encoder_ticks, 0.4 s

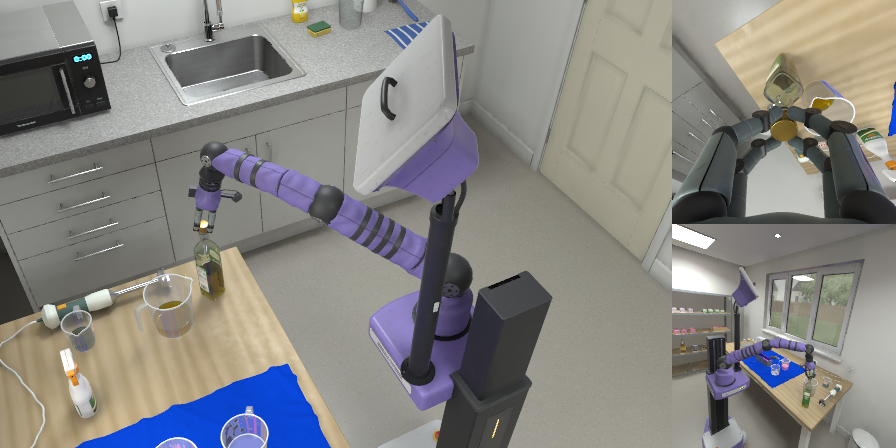R joints -55 57 -37 40 38 78 -126, 559 497 1092, 9 21 -97, -92 39 0, 4, tips 19 -9 145, 18 12 145, -18 11 145, -18 -11 145. Torso joints 582. Camera -876 835 2458, 64 -34 -69, -46 -89 2
1423,2695,1623,2507,2483,2940,617,4,19,-9,145,18,12,145,-18,11,145,-18,-11,145,582

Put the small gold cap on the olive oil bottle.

1382,2693,1581,2543,2470,2908,818,0,18,0,141,18,-6,137,-18,-4,138,-18,5,137,582
